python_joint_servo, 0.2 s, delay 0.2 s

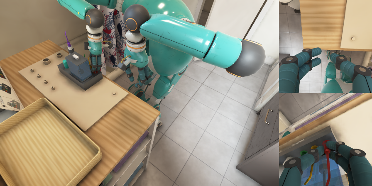R joints 126 45 -80 116 92 -86 21, 424 -2 923, 20 -1 -98, 20 98 3, 3, tips 0 -10 145, 12 10 146, -12 9 147. L joints 127 95 -74 127 -62 97 -15, 374 263 1015, -1 0 -100, 22 -98 0, 17, tips 0 18 146, 12 -16 147, -12 -16 146. Torso joints 387. Base. Camera 646 604 1451, -43 -49 -76, -78 62 4
right.servo_j([2.204, 0.777, -1.390, 2.027, 1.611, -1.508, 0.363])
right.gripper.move(0.003)
right.move_thumb(0.000, -0.010, 0.145)
right.move_index(0.012, 0.010, 0.146)
right.move_middle(-0.012, 0.009, 0.147)
left.servo_j([2.221, 1.665, -1.286, 2.214, -1.082, 1.694, -0.270])
left.gripper.move(0.017)
left.move_thumb(0.000, 0.018, 0.146)
left.move_index(0.012, -0.016, 0.147)
left.move_middle(-0.012, -0.016, 0.146)
torso.move(0.387)
base.move(0.000, 0.000, 0.000)

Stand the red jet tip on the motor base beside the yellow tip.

right.servo_j([2.191, 0.774, -1.399, 2.028, 1.594, -1.501, 0.367])
right.gripper.move(0.000)
right.move_thumb(0.000, -0.004, 0.142)
right.move_index(0.012, 0.005, 0.145)
right.move_middle(-0.012, 0.004, 0.145)
left.move_middle(-0.012, -0.017, 0.146)
